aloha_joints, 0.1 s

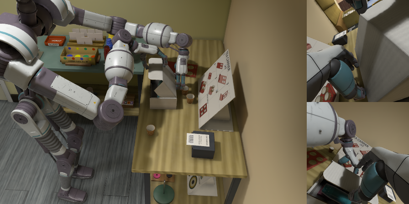R joints 68 7 -77 112 6 -101 75, 579 228 245, 28 3 -96, 95 11 28, 80, tips 22 10 154, 29 111 155, 6 110 155. L joints 56 41 -42 75 89 -79 -60, 716 271 94, -8 -1 -100, -20 98 1, 70, tips 20 -14 153, 29 -104 154, 6 -105 154. Torso joints 546. Base. Camera 737 -1114 1279, -9 71 -70, 99 12 0
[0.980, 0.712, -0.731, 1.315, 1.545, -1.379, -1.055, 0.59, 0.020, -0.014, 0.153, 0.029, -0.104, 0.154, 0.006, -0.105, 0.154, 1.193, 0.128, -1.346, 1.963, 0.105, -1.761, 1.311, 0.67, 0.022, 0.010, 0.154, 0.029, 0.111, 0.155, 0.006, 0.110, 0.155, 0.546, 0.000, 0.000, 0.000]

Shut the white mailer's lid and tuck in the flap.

[0.979, 0.713, -0.730, 1.315, 1.546, -1.380, -1.056, 0.60, 0.021, -0.013, 0.154, 0.030, -0.105, 0.154, 0.006, -0.105, 0.154, 1.210, 0.126, -1.346, 1.972, 0.114, -1.774, 1.317, 0.66, 0.022, 0.011, 0.154, 0.030, 0.111, 0.155, 0.006, 0.110, 0.155, 0.546, 0.000, 0.000, 0.000]
